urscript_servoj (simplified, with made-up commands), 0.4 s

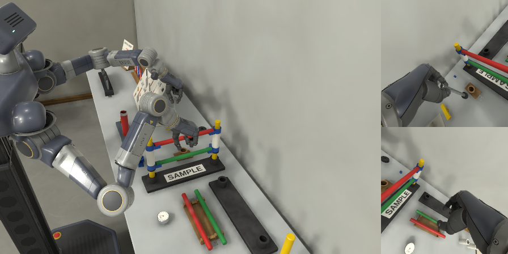R joints 46 68 -45 98 47 -102 24, 541 -272 344, -1 0 -100, 100 -1 -1, 17, tips 15 24 124, 15 70 125, 6 44 74, -10 40 66, -22 39 59. L joints 25 91 -75 75 67 -73 33, 624 71 323, 0 0 -100, -96 29 0, 0, tips 16 -36 124, 17 -57 126, 6 -45 63, -11 -43 56, -22 -42 51. Torso joints 599. Base. Camera 238 -1019 1012, 32 74 -59, 93 -38 2
right: servoj([0.7944, 1.1940, -0.7787, 1.7062, 0.8216, -1.7836, 0.4199])
right: rq_move(209)
right: set_thumb([0.015, 0.024, 0.124])
right: set_index([0.015, 0.070, 0.125])
right: set_middle([0.006, 0.044, 0.074])
right: set_ring([-0.010, 0.040, 0.066])
right: set_little([-0.022, 0.039, 0.059])
left: servoj([0.4334, 1.5819, -1.3171, 1.3112, 1.1633, -1.2747, 0.5833])
left: rq_move(255)
left: set_thumb([0.016, -0.036, 0.124])
left: set_index([0.017, -0.057, 0.126])
left: set_middle([0.006, -0.045, 0.063])
left: set_ring([-0.011, -0.043, 0.056])
left: set_little([-0.022, -0.042, 0.051])
set_torso([0.599])
set_base([0.000, 0.000, 0.0000])

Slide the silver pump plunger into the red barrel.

right: servoj([0.7960, 1.1883, -0.7821, 1.7080, 0.8178, -1.7796, 0.4189])
right: rq_move(210)
right: set_thumb([0.015, 0.024, 0.125])
right: set_index([0.015, 0.069, 0.125])
left: servoj([0.6784, 1.6266, -1.2195, 1.5545, 1.2814, -1.3766, 0.5497])
left: set_thumb([0.018, -0.054, 0.118])
left: set_index([0.019, -0.039, 0.119])
set_torso([0.601])
set_base([0.000, 0.000, 0.0001])
